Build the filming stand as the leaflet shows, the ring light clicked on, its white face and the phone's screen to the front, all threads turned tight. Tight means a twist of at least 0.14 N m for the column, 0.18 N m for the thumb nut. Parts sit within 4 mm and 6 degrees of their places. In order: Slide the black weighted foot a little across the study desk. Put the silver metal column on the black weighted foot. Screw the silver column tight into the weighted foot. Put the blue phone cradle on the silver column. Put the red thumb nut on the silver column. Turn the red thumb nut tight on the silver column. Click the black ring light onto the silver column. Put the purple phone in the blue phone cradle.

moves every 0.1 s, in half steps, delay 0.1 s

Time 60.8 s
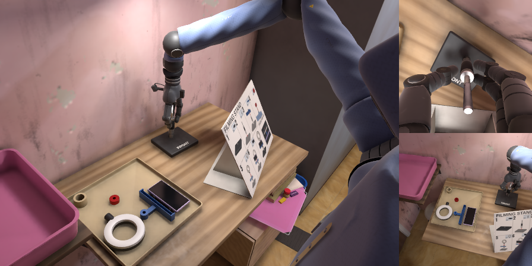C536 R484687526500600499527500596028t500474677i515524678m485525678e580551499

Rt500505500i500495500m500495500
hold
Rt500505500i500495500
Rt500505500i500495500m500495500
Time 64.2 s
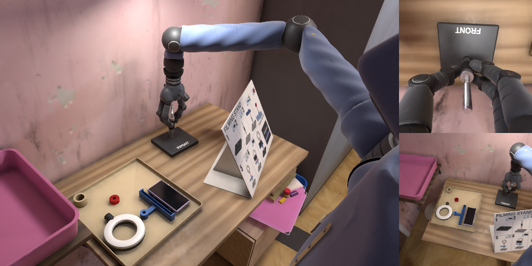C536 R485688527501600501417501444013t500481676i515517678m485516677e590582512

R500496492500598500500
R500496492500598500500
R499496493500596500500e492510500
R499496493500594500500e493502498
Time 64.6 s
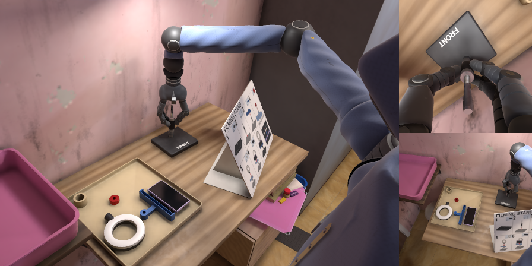C536 R485688527501600500401501512013t500481676i515517678m485517677e590585512

R499496493500588500500e493486496
R497496494499582501500e490460490
R497496494500558500500e489456489
R499496496500526500500
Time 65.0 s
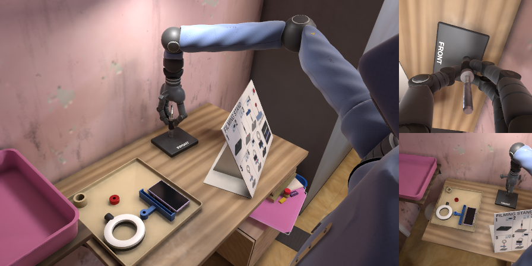C536 R485688526501600500422501563013t500481676i515517678m485517677e589578510

hold
hold
Rt500511496i500492497m500494498e494494497
R499496496500496500500t500505499i500496499m500497500
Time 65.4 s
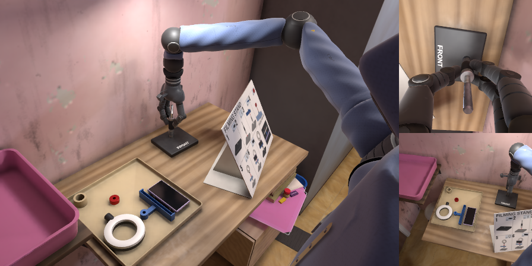C536 R485688526501600499424501565013t500481676i515517678m485517677e589577510

R499496496500490500500t500499500i500501500m500501500e490482493
R499496496500480500500t500498500i500502500m500502500e492478491
R500496497500450500500t500497500i500503500m500503500
R500496497500422500500t500496500i500504500m500504500
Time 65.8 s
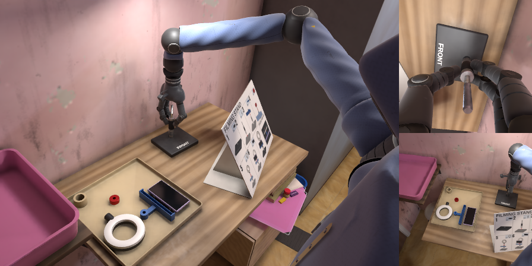C536 R484688526501600500414501551018t500479677i515519678m485519678e587572508

R501496499500406500500t500495500i500505500m500505500e493482493
R501496499500400500500m500505500
R503496497500400500500t500498500
R501496499500406500500
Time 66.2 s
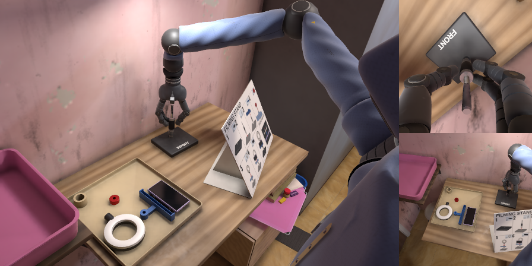C536 R485688527501600500401501483027t500474677i515524678m485524678e587568507

R501498499500408500500
R500498500500402500500
R499496499501400501500
R499494499501398501500e489476489
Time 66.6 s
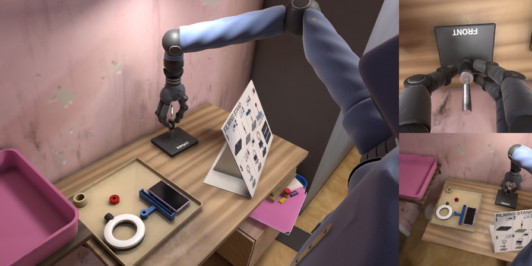C536 R485688527501600500435501424028t500474677i515524678m485525678e586564506

R500496497500398500500
R500496497500398500500
R499498499500398500500e480476486
R499496499500396500500
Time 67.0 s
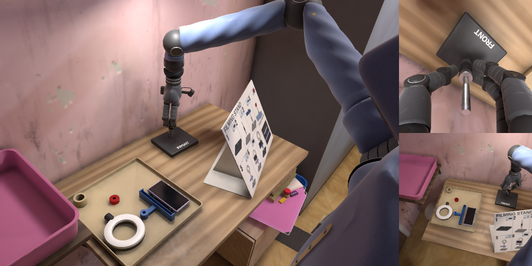C536 R484688527500600500504500400028t500474677i515524678m485525678e584558503

R497494497501394501500
R499496496501392501500e479472481
R499496496500392500500
R499496496501394499500
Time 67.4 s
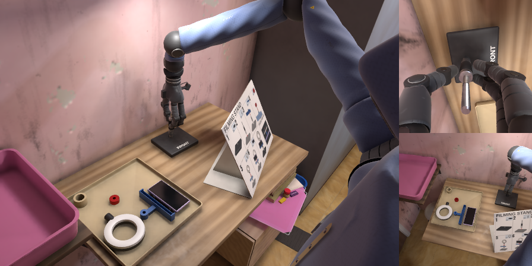C536 R484688527500600499573500432028t500474677i515524678m485525678e580550498

R499496496501398501500e483488488
R500496497500402500500e493502498
R503496497500402500500e494508503
R499496496500402500500e494508503
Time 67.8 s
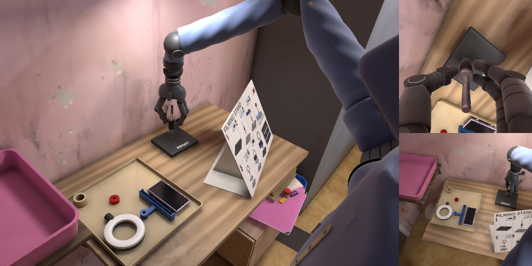C536 R484688527500600500599500488028t500474677i515524678m485525678e579548496

R500496494500402500500e493508501
R500496494500402500500e493508501
R501498496500402500500e496508501
R501496496500402500500e494508503
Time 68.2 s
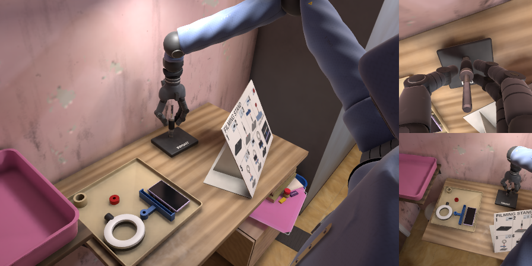C536 R484688526500600499577500563028t500474677i515524678m485525678e578547496

R501496496500406500500e497512506
R501496496500412500500e505526514
R503498497500430500500e507534518
R501498499500462500500
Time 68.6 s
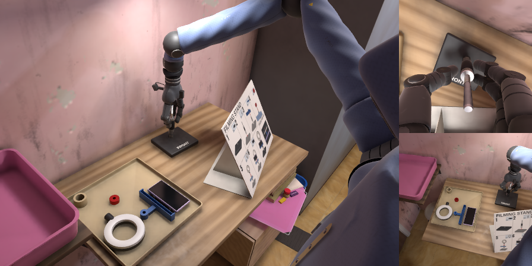C536 R484687526501600499531501595028t500474677i515524678m485525678e579549497

hold
R499496496
hold
Rt500506500i500495500m500496500
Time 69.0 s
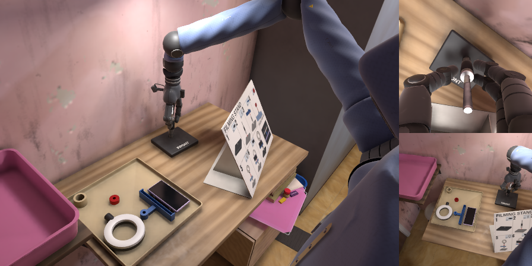C536 R484688526501600499521501598028t500474677i515524678m485525678e580551498

hold
Rt500506500i500495500
Rt500506500i500495500m500496501
Rt500501500i500495500m500496501
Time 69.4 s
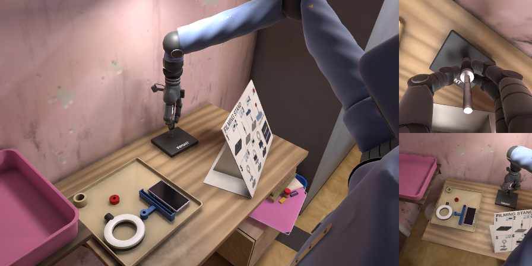C536 R484688526501600499522501598018t500480677i515519678m485521678e580551499

Ri500499499m500495500
Ri500500499m500494499
Rt500505499i500497499m500497499
Rt500512496i500491498m500493498
Rt500517493i500487496m500490496
R500496497500506500500e501520510
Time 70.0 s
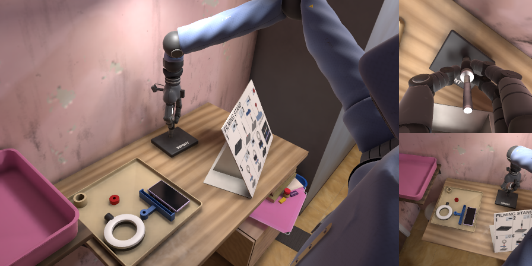C536 R484688526501600499522501598014t500481677i515518678m485517678e580551499

R500496497500522500500t500515494i500488496m500490496e508532517
R500496497500544500500
R500496497500568500500t500516494i500487496m500489496
R500496497500586500500t500517493i500486495
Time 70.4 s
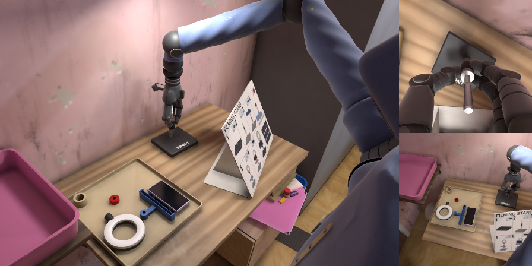C536 R484688526500600499543501590013t500482677i515517678m485516678e583556502

R500496497500598500500t500519492i500485494m500487495
R500496497500604500500t500520491i500484494m500486495
R501496496500604500500e504534513
R501496496500602500500
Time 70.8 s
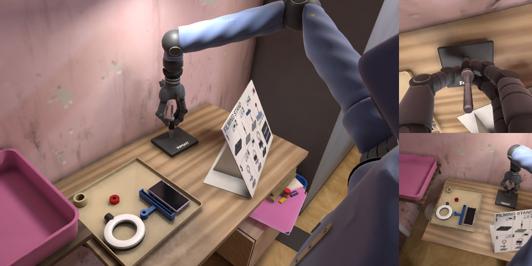C536 R483688526500600499591500540012t500482677i515517678m485516678e585563505

R501496496500602500500
R501496496500602500500
R501496496500602500500e498530510
R503496494500600500500
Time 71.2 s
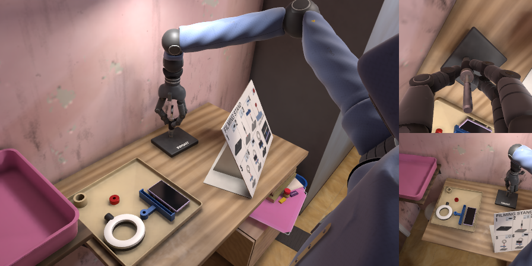C536 R483688527500600500597500477012t500482677i515517678m485515678e587568507

R502496493500602500500
R502496493500602500500
R502496493500602500500e497524506
R500496494500602500500
